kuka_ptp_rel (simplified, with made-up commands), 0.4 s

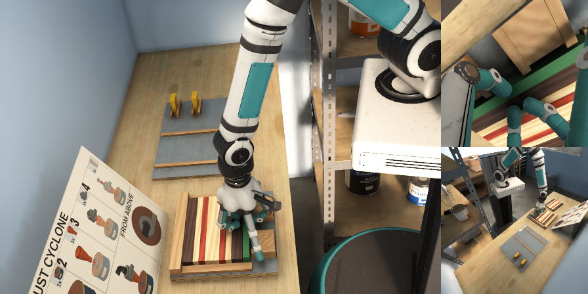R joints -37 36 122 -2 20 24, 408 256 49, 2 0 -100, 97 25 2, 22, tips 0 -19 133, 111 -36 131, 11 16 132, -12 15 133, -112 -36 130. Torso joints 715. Base. Camera 116 982 985, 30 -69 -66, -95 -28 -14

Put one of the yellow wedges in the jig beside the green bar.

PTP_REL {A1 6.25, A2 -7.06, A3 1.71, A4 0.78, A5 5.30, A6 -7.02}
GRIP(24.4)
SET_thumb({thumb_x 0.0, thumb_y -1.2, thumb_z -0.1})
SET_middle({middle_x 0.9, middle_y 0.9, middle_z 0.1})
SET_ring({ring_x -1.0, ring_y 1.2, ring_z 0.0})
SET_little({little_x -1.6, little_y -0.3, little_z -1.9})
